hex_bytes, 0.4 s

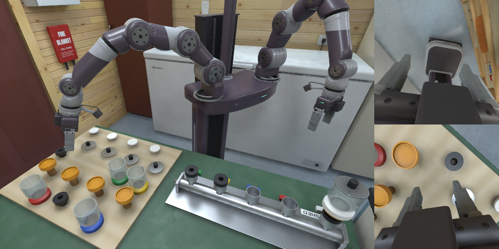R -443 446 577, -28 95 -14, -43 1 90, 59. L 534 442 676, 0 100 0, -86 0 -51, 94. Base. Camera 537, -1 54 84, 100 2 0

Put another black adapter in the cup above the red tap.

9869D491879583B9395E47FB8017FE800800800000800800800
